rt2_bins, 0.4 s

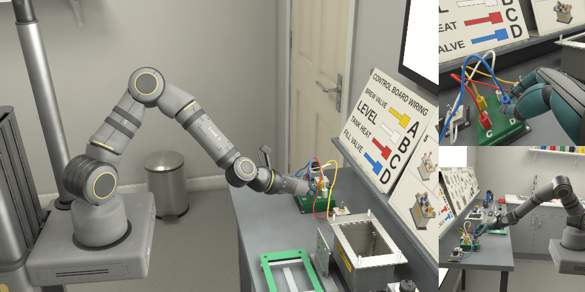R 609 67 63, 54 61 -58, 75 -66 0, 4, tips 12 28 105, 13 51 105, 6 37 53. Base. Camera 355 -951 718, 2 90 -45, 100 -5 -6

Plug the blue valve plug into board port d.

0 128 128 125 129 129 126 255 128 128 128 128 128 128 128 128 129 128 128 128
